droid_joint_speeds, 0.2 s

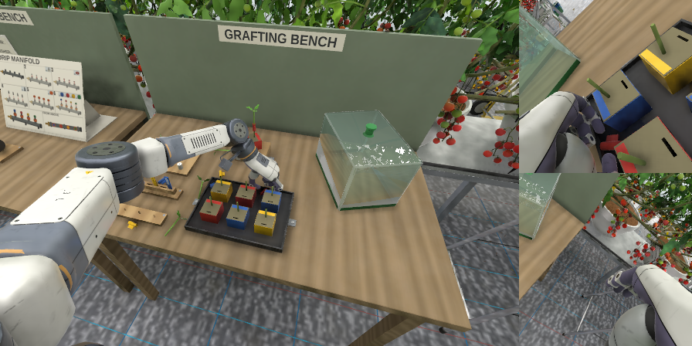R joints 51 116 -38 111 108 -62 5, 393 -517 355, 0 0 -100, 100 0 0, 96, tips 15 -12 123, 21 106 124, 4 106 125, -13 107 122, -28 104 102. L joints 71 27 -88 54 117 -63 -78, 628 135 16, 0 1 -100, 4 100 1, 15, tips 17 -26 107, 17 -68 108, 6 -44 74, -10 -40 66, -22 -39 60. Torso joints 715. Base. Head 15 45. Camera 129 21 609, 68 18 -71, 26 -97 0

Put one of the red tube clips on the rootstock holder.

[0.00, -0.01, 0.01, -0.01, 0.00, -0.01, 0.00, 0.00, 0.000, 0.000, 0.000, 0.000, 0.000, 0.000, 0.000, 0.000, 0.000, 0.000, 0.000, 0.000, 0.000, 0.000, 0.000, 0.04, -0.03, -0.17, -0.06, 0.16, 0.08, -0.09, 0.84, 0.000, 0.000, 0.000, 0.000, 0.000, 0.000, 0.000, 0.000, 0.000, 0.000, 0.000, 0.000, 0.000, 0.000, 0.000, -0.004, 0.000, 0.000, 0.00, 0.00, 0.00]
